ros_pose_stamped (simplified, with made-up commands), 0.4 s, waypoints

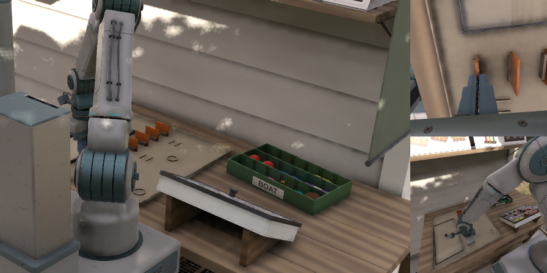R 339 345 52, 0 0 -100, 100 1 0, 2. Base. Camera -867 -868 895, 76 51 -41, 58 -81 7
pose: {position: {x: 0.3390, y: 0.3450, z: 0.0516}, orientation: {x: -0.703, y: -0.711, z: 0.001, w: 0.002}}
gripper: {position: 0.0018}
base: {forward: 0.0000, left: 0.0000, turn_left: 0.000}

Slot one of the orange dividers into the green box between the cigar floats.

pose: {position: {x: 0.3422, y: 0.3415, z: 0.0925}, orientation: {x: -0.703, y: -0.711, z: 0.000, w: 0.002}}
gripper: {position: 0.0000}
